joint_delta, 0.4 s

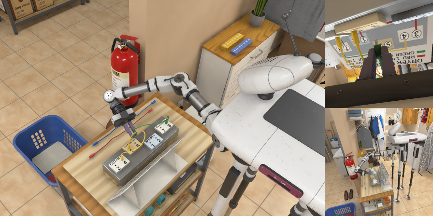R joints 24 89 -111 72 157 -110 59, 634 153 941, -92 22 -31, -23 -97 0, 12. Torso joints 669. Base. Camera -28 786 2175, 41 -52 -75, -74 -67 6

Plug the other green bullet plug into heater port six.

R500496486507502513495488 B500500500
